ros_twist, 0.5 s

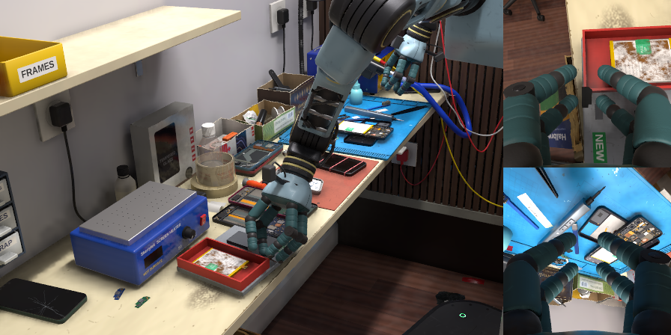R 401 -142 104, 27 32 -91, -76 65 0, 20, tips 19 -18 131, 19 18 131, -19 18 131, -19 -18 131. L 155 587 49, -11 67 -73, 99 12 -4, 20, tips 19 18 131, 19 -18 131, -19 -18 131, -19 18 131. Base. Camera -528 1255 645, 66 -62 -42, -70 -71 -5

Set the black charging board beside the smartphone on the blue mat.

right_twist: {linear: {x: 0.000, y: 0.000, z: 0.000}, angular: {x: 0.00, y: 0.00, z: 0.00}}
right_gripper: {position: 0.020}
right_thumb: {thumb_x: 0.000, thumb_y: 0.000, thumb_z: 0.000}
right_index: {index_x: 0.000, index_y: 0.000, index_z: 0.000}
right_middle: {middle_x: 0.000, middle_y: 0.000, middle_z: 0.000}
right_ring: {ring_x: 0.000, ring_y: 0.000, ring_z: 0.000}
left_twist: {linear: {x: -0.001, y: 0.007, z: -0.010}, angular: {x: 0.00, y: 0.00, z: 0.00}}
left_gripper: {position: 0.020}
left_thumb: {thumb_x: 0.000, thumb_y: 0.000, thumb_z: 0.000}
left_index: {index_x: 0.000, index_y: 0.000, index_z: 0.000}
left_middle: {middle_x: 0.000, middle_y: 0.000, middle_z: 0.000}
left_ring: {ring_x: 0.000, ring_y: 0.000, ring_z: 0.000}
cmd_vel: {linear: {x: 0.000, y: 0.000}, angular: {z: 0.000}}
